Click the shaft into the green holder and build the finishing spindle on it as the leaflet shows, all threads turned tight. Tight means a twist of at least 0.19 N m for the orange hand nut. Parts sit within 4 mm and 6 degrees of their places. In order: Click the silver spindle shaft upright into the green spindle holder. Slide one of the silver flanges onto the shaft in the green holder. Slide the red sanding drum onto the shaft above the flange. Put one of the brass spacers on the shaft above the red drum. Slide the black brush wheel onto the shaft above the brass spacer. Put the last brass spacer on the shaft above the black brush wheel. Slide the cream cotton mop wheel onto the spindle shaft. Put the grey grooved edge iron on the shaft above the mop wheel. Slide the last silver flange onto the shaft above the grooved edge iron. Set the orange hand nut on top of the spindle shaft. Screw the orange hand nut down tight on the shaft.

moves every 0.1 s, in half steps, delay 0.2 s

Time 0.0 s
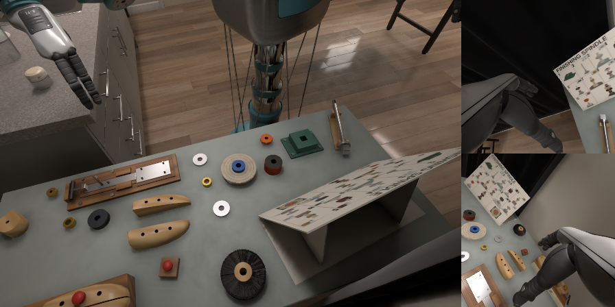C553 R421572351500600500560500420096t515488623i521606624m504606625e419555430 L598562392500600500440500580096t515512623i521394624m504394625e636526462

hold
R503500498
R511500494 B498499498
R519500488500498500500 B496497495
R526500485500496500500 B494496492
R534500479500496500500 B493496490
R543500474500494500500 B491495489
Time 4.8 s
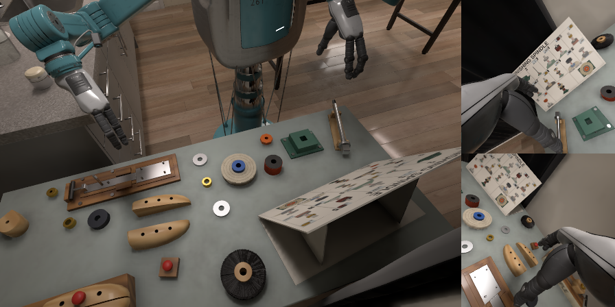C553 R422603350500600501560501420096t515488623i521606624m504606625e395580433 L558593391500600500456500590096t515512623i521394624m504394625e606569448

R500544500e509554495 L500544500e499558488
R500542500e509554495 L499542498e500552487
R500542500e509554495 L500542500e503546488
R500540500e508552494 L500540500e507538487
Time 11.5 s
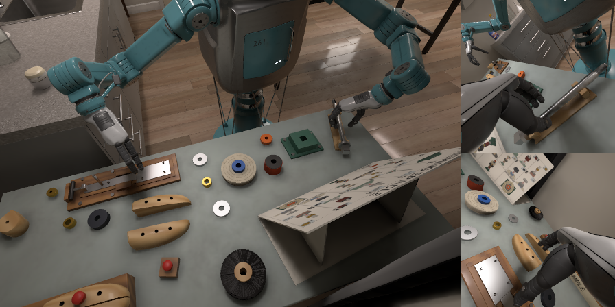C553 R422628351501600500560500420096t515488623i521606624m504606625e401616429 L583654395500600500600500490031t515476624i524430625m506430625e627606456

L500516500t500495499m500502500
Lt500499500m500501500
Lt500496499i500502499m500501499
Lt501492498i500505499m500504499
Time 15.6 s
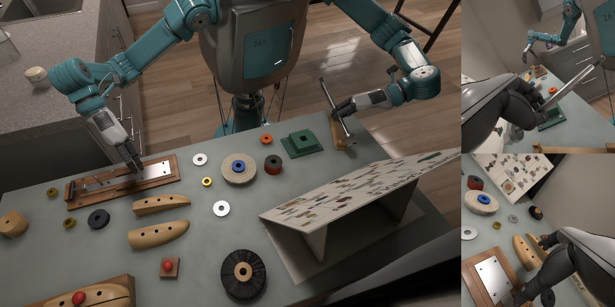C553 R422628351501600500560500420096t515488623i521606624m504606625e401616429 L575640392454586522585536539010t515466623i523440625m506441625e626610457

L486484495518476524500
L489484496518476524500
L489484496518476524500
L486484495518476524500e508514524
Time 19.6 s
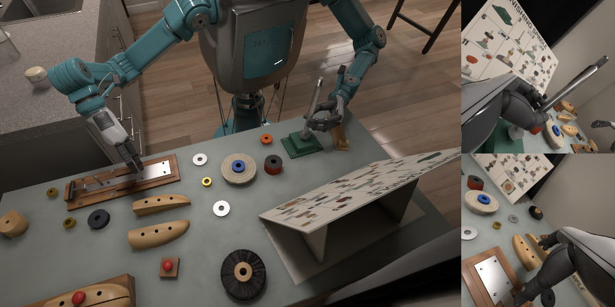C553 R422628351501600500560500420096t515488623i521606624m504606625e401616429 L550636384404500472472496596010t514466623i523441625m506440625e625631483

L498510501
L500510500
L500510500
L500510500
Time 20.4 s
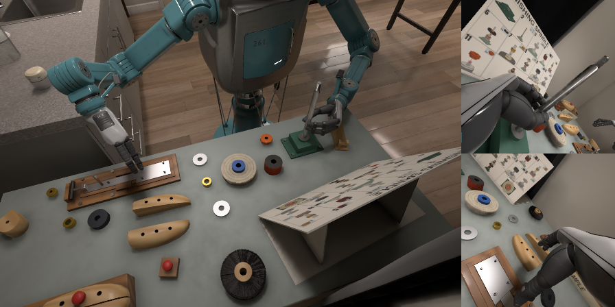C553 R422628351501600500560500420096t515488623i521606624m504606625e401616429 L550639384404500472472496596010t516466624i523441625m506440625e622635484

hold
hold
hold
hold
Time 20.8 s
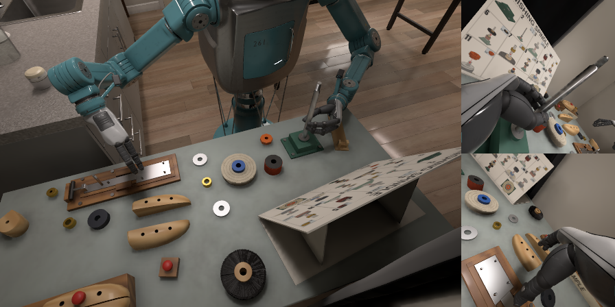C553 R422628351501600500560500420096t515488623i521606624m504606625e401616429 L550639384404500472472496596010t515466624i523441625m506440625e622635484

Lt503482494i498509496m500509496
Lt504472487i498514493m499514493
Lt505470486i498515493m499515492
L501506502t505469485i498516493m499516492
L500510500t505470486
L500514500
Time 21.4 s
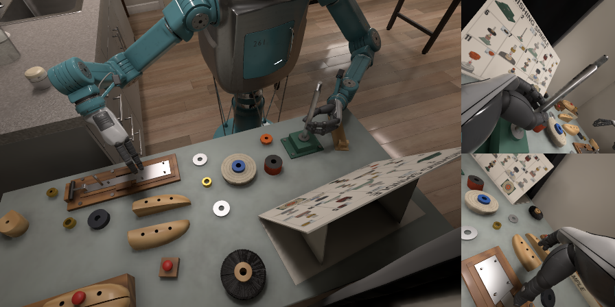C553 R422628351501600500560500420096t515488623i521606624m504606625e401616429 L550639384404500472472496596009t515465623i524441624m505441624e622635484

L500518500
L501522502
L501524502
L501528502
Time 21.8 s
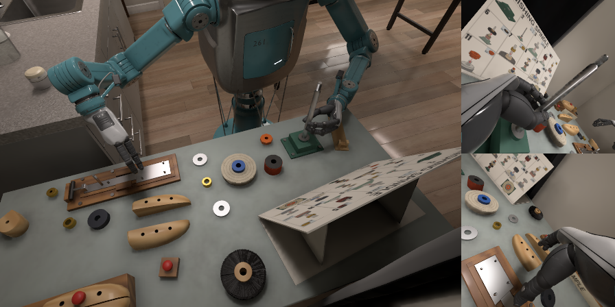C553 R421628351501600500560500420096t515488623i521606624m504606625e401616429 L550640384404499472472497596009t517465623i525441624m505441624e621636485

L502528499t500470486
L503530498
L509526498t497471486i496516493m500515492
hold
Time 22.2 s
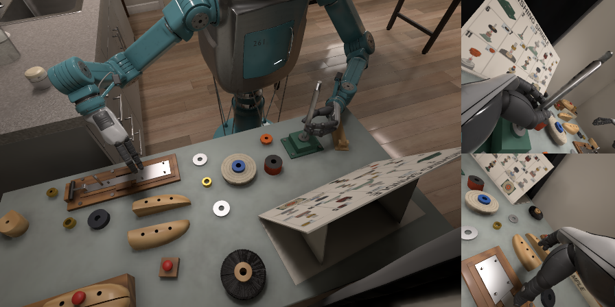C553 R421628351501600500560499420096t515488623i521606624m504606625e401616429 L548642384404499473473497596006t520463623i524442624m505442624e618638485

L504500499500500500500t500473487i497512496m500512494
hold
Li498513495
hold
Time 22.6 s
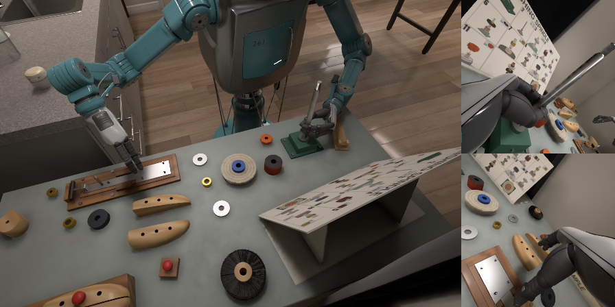C553 R421628351501600500560499420096t515488623i521606624m504606625e401616429 L546643385404499474474497596000t518456621i522446623m506448622e617639485

Lt502475487i498515494m498510495
hold
hold
L513496497
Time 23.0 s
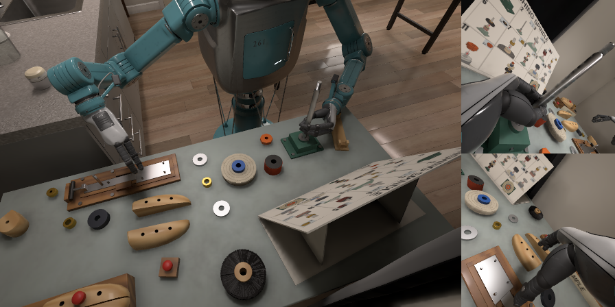C553 R421628351501600500560500420096t515488623i521606624m504606625e401616429 L546643385403499474474497596000t518456621i524446624m506449622e617639485

L513492497
L513488497t503474486i496516493m500510494
L513486497
L501498502500500500500
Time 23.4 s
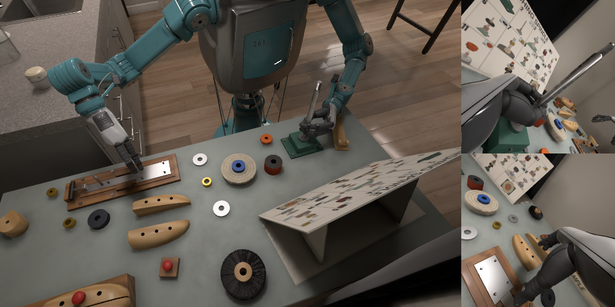C553 R421628350501600500560500420096t515488623i521606624m504606625e401616429 L546643385403499474474496596000t517455621i524446624m505450622e618639485

Lt503474486i494513494m499511494
hold
hold
Lt503476487i496515494
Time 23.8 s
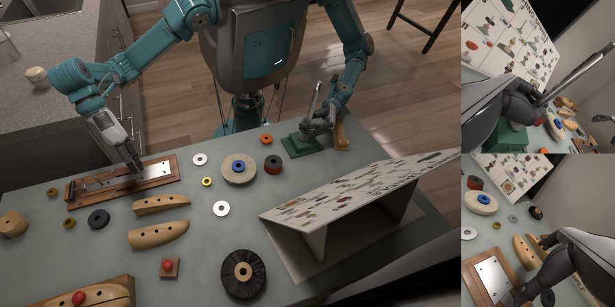C553 R422628350501600500560500420096t515488623i521606624m504606625e401616429 L546643385403499474474496597000t517454621i525446624m506451622e618638485

hold
L506502501t502481490i496512495m499508496
Lt500492497i497505498m500503499
L506502501t499500500i499500500m500499500
Lt500501500i500499500m501499500
Lt500501499i500499499m500498499
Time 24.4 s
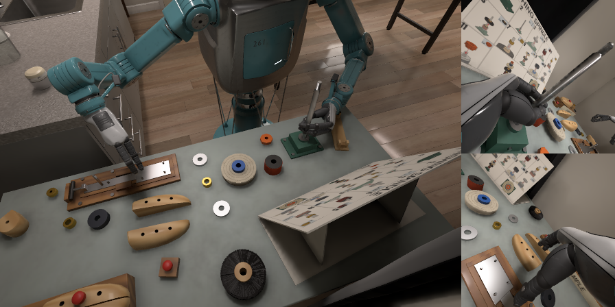C553 R421628351501600500560500420096t515488623i521606624m504606625e401616429 L546643385403499474474496597000t516454621i524445625m505451622e618639485

Lt500502499i499499499m500498499
Lt499506500i500495499m500493500
L504502499t499515503i500487501m501483502
Lt499519503i500486501m501479502
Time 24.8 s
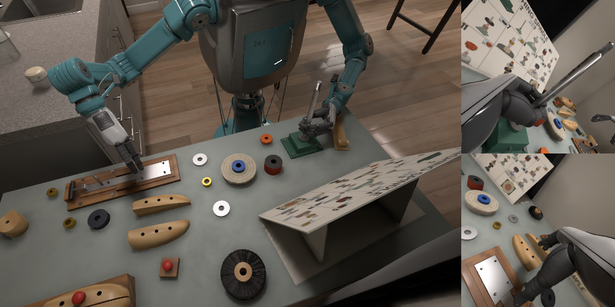C553 R421628351501600500560500420096t515488623i521606624m504606625e401616429 L546643385403499474474496597000t517456621i524443624m506449622e618639485

Li500491501
Lt499509501m500494501
Lm500500501
Lm500502501
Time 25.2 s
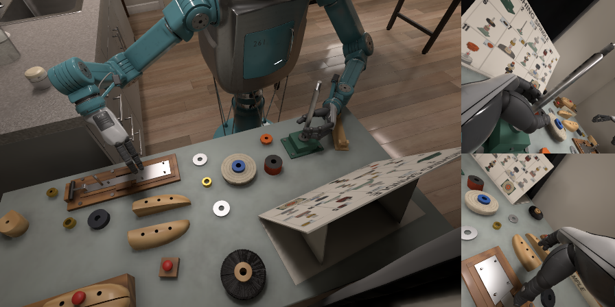C553 R422628351501600500560500420096t515488623i521606624m504606625e401616429 L546643385403499474474496596029t516473624i524430625m507428624e618639485

Ri499500500m500495500 Li499500500
Ri497500500m500471496
Ri495500500m501446477
Ri495500500m502447460
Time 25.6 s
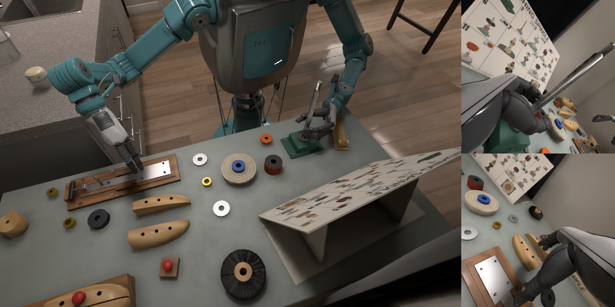C553 R422628351501600500560500420096t515488623i521606624m504605625e401616429 L546643385403499474474496596033t515477624i524429625m507428625e618639485

Rm502468455
Rm501489471
hold
Rm500500496
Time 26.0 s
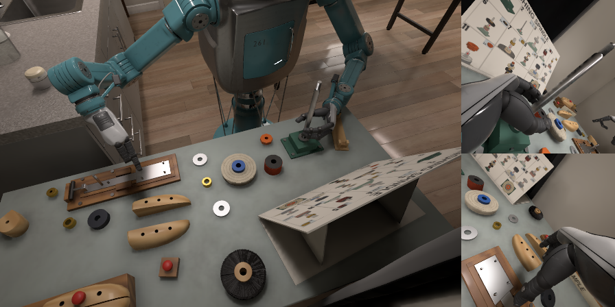C553 R422628351501600500560500420072t515488623i516605624m506545587e401616429 L546643385403499474474496596033t515477624i523429625m507429625e618639485

hold
Ri500498501
R505502504502500499500t500506502i500489502 L508500504
R517506509504500495500t500511501i500483499 L522500506
R535516519508498491500t500511501i500486497 L542492498499502496500
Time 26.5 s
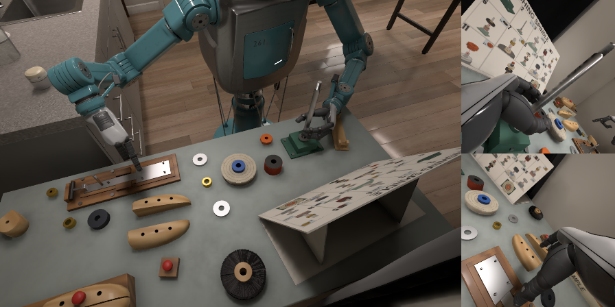C553 R422628351501600500560500420072t515488623i515605624m506544574e401616429 L546643385403499474474496596033t515477624i523429625m507429625e618639485

R553528530512496486500t500511499i500490490 L561480484501504489500
R568542539515496481500t500509495 L574466466503506480500
R574554541517496477500t500510491i500497494 L582458449502506473500
R574564541519496475500t500505493 L585452443503506468500
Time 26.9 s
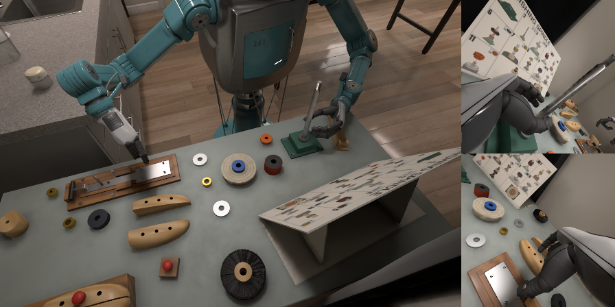C553 R429632355507600505561500421050t515500624i515586621m506544574e402619430 L554641384403503475475497597033t515477624i523429625m507429625e623635485

R572572541519496475500t500503493 L587452443503508465500e545398447
R564574537519496475500t500502500i500497500 L583454451503508465500
R556570530517496479500t499501498i499500500 L578460463503508465500
R541556521512496483500i500501500 L569466482505508464500
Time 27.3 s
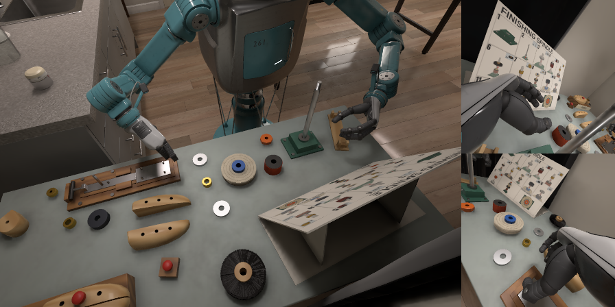C553 R445645364523596519563500422039t516510616i515583615m506544574e407628436 L572633373405525480480500598033t515477624i523429625m507429625e634615475

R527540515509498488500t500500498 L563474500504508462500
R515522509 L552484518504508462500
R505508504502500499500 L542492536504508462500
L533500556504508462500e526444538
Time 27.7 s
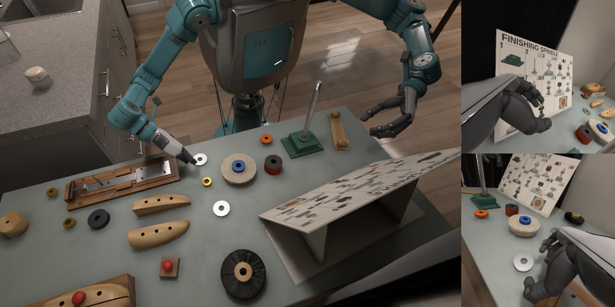C553 R455657370534590529565500424038t515511614i515583615m506544574e412635440 L588626369414549487486502599033t515477624i523429625m507429625e638600470

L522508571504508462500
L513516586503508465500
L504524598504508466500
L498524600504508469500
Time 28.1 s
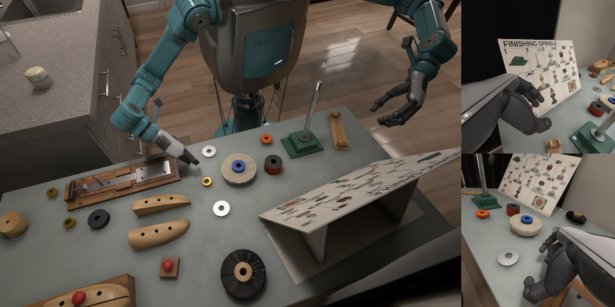C553 R455658370534589530565500424038t515511614i515583615m506544574e412635440 L596627380430571493492503600033t515477624i523429625m507429625e644589478

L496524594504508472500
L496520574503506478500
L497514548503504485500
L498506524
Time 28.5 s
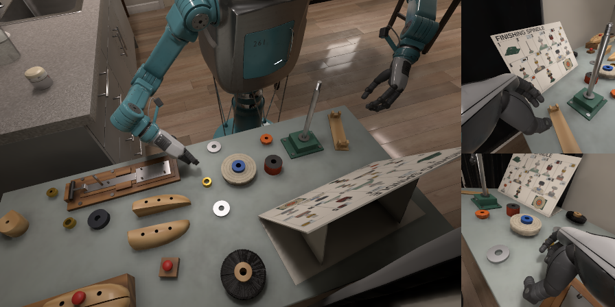C553 R455658370534589529565500424038t515511614i515583615m506544574e412635440 L597633401448586498498502600033t515477624i523429625m507429625e648584493

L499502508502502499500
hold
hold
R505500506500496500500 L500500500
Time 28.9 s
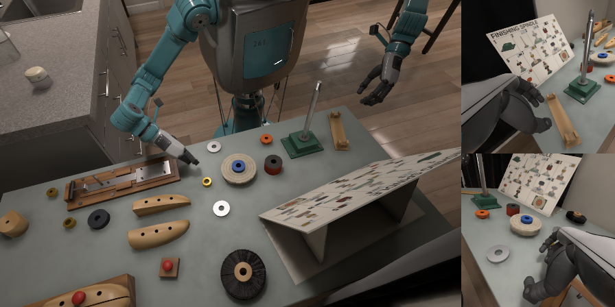C553 R455658370534589529565500424038t515511614i515583615m506544574e412635440 L597635408454589499500500600033t515477624i523429625m507429625e648583498

R513500513500490500500
R527500525500482500500
R537500535500478500500
R542500538500474500500
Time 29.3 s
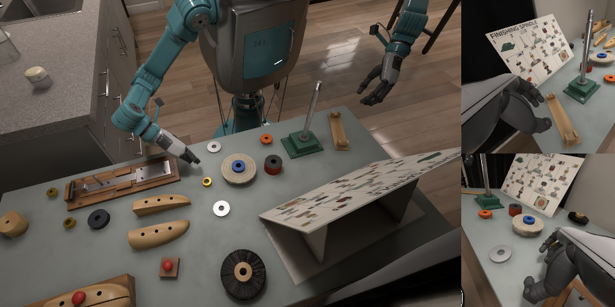C553 R456658371533589531567500426038t515511614i515583615m506544574e412635440 L597635408454589500500500600033t515477624i523429625m507429625e648583498

R539500538500474500500
R529498528502480499500
R519500518502488499500
R510500507
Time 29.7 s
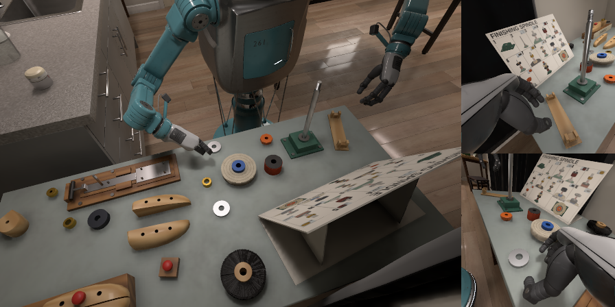C553 R464658379527589536580500439038t515511614i515583615m506544574e412635440 L597635408454589500500500600033t515477624i523429625m507429625e648583498

hold
R500500500
hold
R501502502
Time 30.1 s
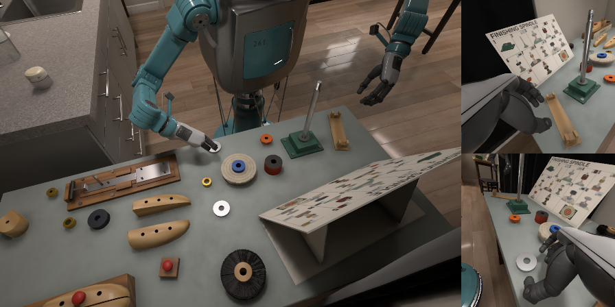C553 R467658382525589538583500444038t515511614i515583615m506544574e412635440 L597635408454589500500500600033t515477624i523429625m507429625e648583498

R511506504
R520514507499500498500
R527526509
R530532512
R521532511
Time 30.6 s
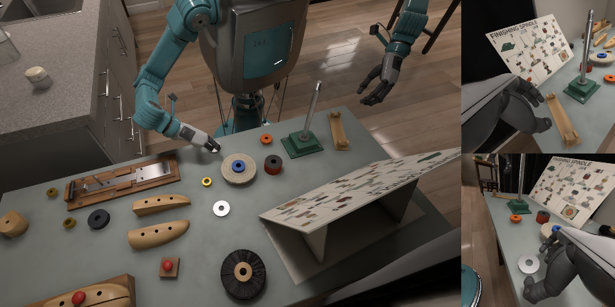C553 R470660383526589537583499444038t515511614i515583615m506544574e413636441 L597635408454589500500500600033t515477624i523429625m507429625e648583498

R510528507
R502516503
R501506502
Rt500502497i500497496
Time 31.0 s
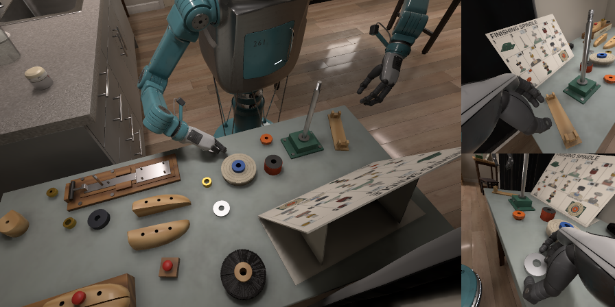C553 R474666385526589537583499444038t515511614i515583615m506544574e416638443 L597635408454589500500500600033t515477624i523429625m507429625e648583498

Rt500505494i500495493
Rt500505494
Rt501504496i501496496
Rt501504498i501496499
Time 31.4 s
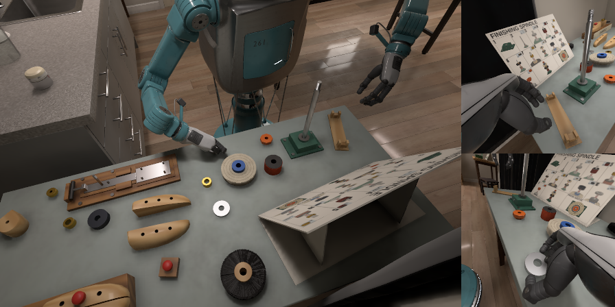C553 R474666385526589537583499444032t516514609i515579610m506544574e416639444 L597635408454589500500500600033t515477624i523429625m507429625e648583498

Rt501505499i501496499
Rt500505500i500495500
Rt500501499i500498499
Rt500504499i500496499m500500498
Rt500506498i501493498m500500497
Rt500507499i501493498m500500497
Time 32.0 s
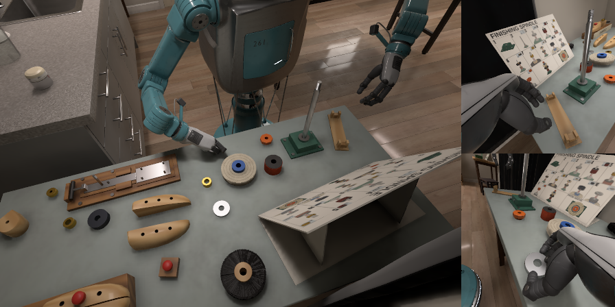C553 R474666385526589537583499444027t516517607i516576608m506544574e416639444 L597635408454589500500500600033t515477624i523429625m507429625e648583498

R500502500t500507498m500500497
Rm500500497
Rm500500497
R500504500m500500497
hold
Rm500500497
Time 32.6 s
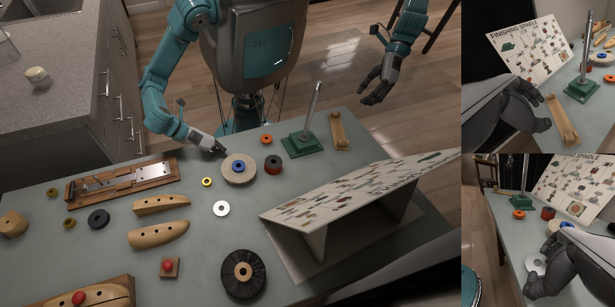C553 R474666385526589537583499444027t516518607i516576608m506544568e416639444 L597635408454589500500500600033t515477624i523429625m507429625e648583498

hold
Rm500500497
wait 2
R502492499m500501499
R507476500
R523450500
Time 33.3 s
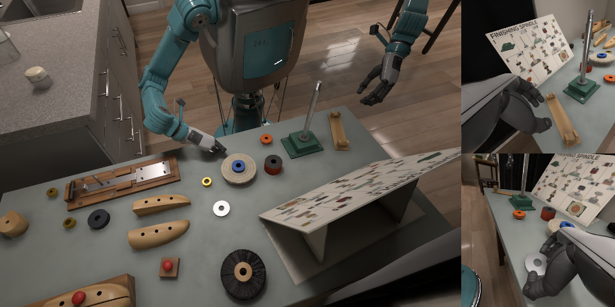C553 R474666385526589537583499444027t516518607i516576608m506544564e416639444 L597635408454589500500500600033t515477624i523429625m507429625e648583498

R541430501
R558420501e507496447
R567420499e516496435
R573420500
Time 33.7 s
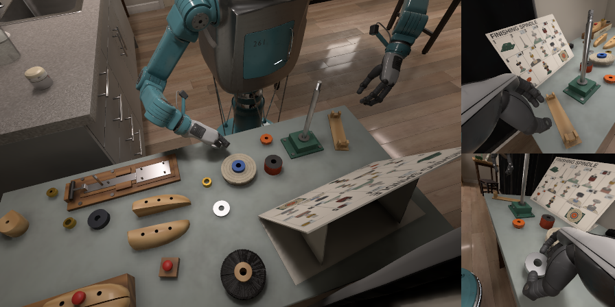C553 R478657385526589537583499444027t516518607i516576608m506545563e415637439 L597635408454589500500500600033t515477624i523429625m507429625e648583498

R573418500
R571418501
R573420500
R574420501e553476409
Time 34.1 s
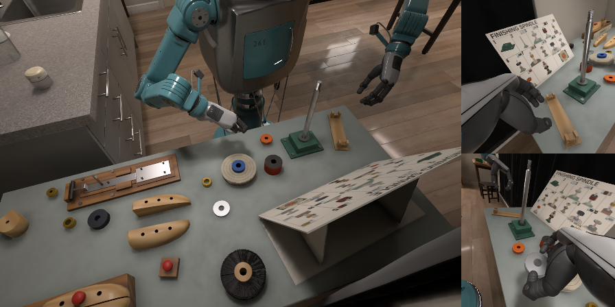C553 R493640385525589537583500444027t516518607i516576608m506545563e419635424 L597634408454589500500500600033t515477624i523429625m507429625e648583498

R573418500e566474409
R573420500
R574420501
R577422502 L500500500
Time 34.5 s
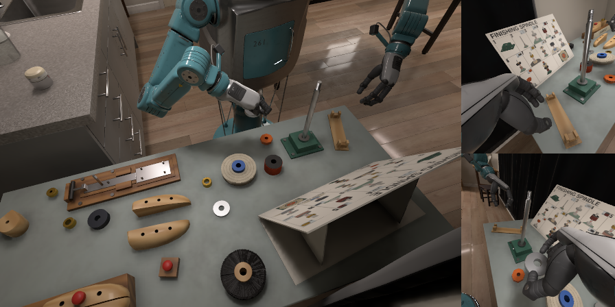C553 R509623385525589537583500444027t516518607i516576608m506545563e429629404 L597635408454589500500500600033t515477624i523429625m507429625e648583498

R581426501e576440432
R586432500e578436440
R588440500
R588458500
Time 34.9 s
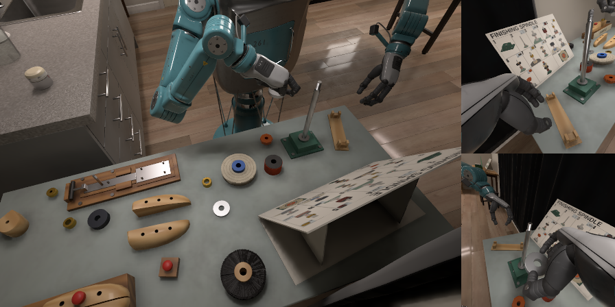C553 R525606385525589538583500444027t516518607i516576608m506545563e446619387 L597635408454589500500500600033t515477624i523429625m507429625e648583498

R586478500
R564496498499500498500
R540506500
R517506499
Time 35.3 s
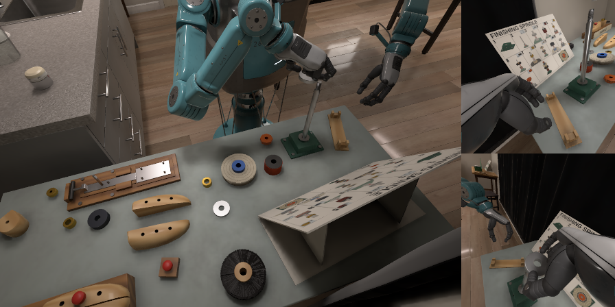C553 R544597385525589538583500444027t516518607i516576608m506545563e464610380 L597635408454589500500500600033t515477624i523429625m507429625e648583498

hold
R500502500
hold
hold
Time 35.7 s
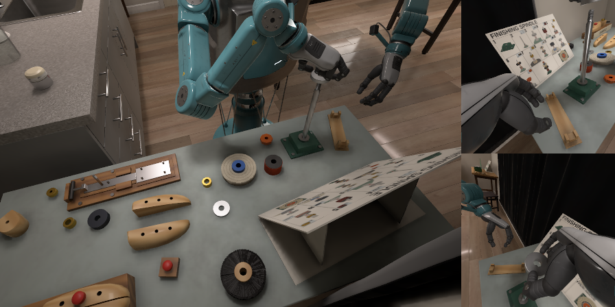C553 R549598385526589537583500444027t516518607i516576608m506545563e468609380 L597635408454589500500500600033t515477624i523429625m507429625e648583498

R500508497
R502516496
R502526496
R502534499
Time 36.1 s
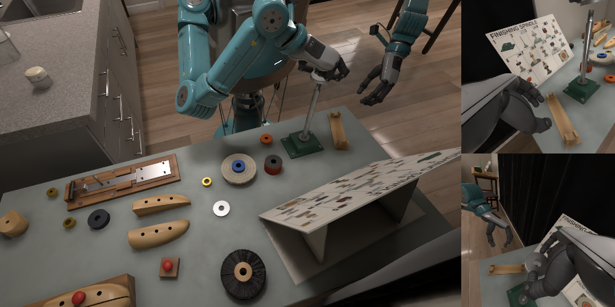C553 R549599385526589537583499444027t516518607i516576608m506545563e467610380 L597635408454589500500500600033t515477624i523429625m507429625e648583498

R500538500
R500540500
R500548500
R500562500
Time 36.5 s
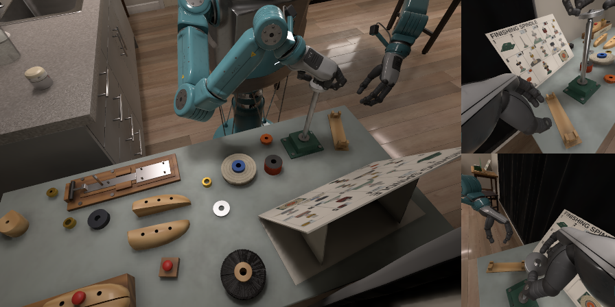C553 R549605385526589537583499444027t516518607i516576608m506545563e465614382 L597635408454589500500500600033t515477624i523429625m507429625e648583498

R500578497
R502590499
R502596499
R500598500
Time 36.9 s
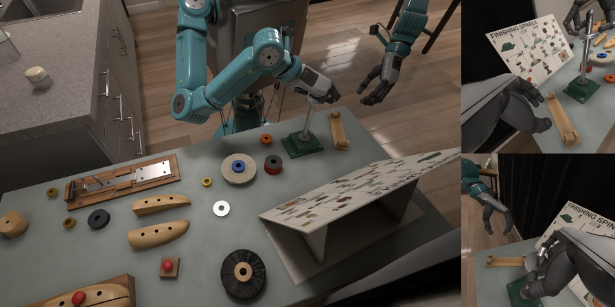C553 R550618385526589537583499444027t517518607i516576608m506545563e461622386 L597635408454589500500500600033t515477624i523429625m507429625e648583498

R500598500
R500594500
R500584500
R500568500
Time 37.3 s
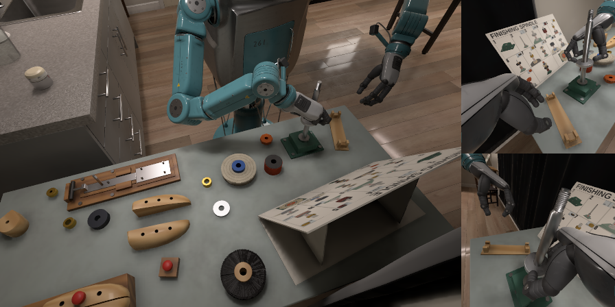C553 R550639385526589537583499444027t517518607i516576608m506545563e454631394 L597635408454589500500500600033t515477624i523429625m507429625e648583498

R500548500
R500530500
R500514500
Rt499505499i501494498
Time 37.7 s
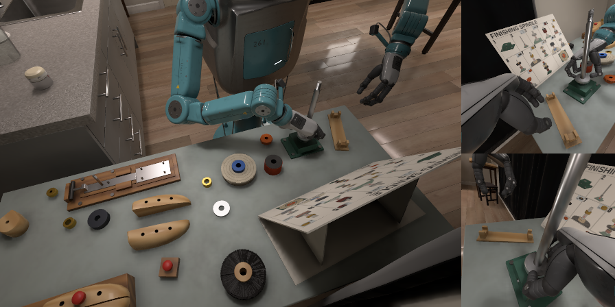C553 R550654385526589537583499444027t517519607i516576608m506545563e451636400 L597635408454589500500500600033t515477624i523429625m507429625e648583498

Rt500502500i501498500
R500498500t500499500i500501500
R500494500t499499500
R500490500t499498501i499503500
